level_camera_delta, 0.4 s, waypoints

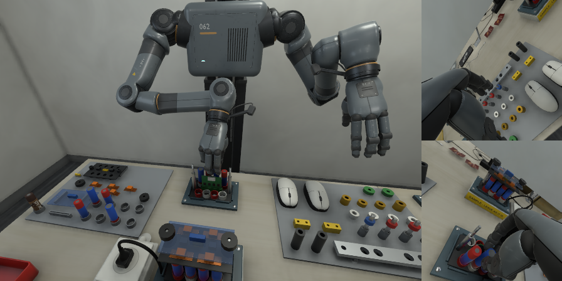R 12 360 435, 1 100 -2, -36 -2 -93, 10, tips 17 33 124, 25 59 125, 6 59 124, -14 43 57. L 356 244 411, 28 96 10, 21 -16 96, 96, tips 17 13 122, 29 -106 123, 6 -107 125, -18 -107 121. Base. Camera 1190, -1 52 85, 100 2 0

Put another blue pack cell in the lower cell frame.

R500510500500500500490t502512497i499494498m500495498r500499500 L500500500 B500500500
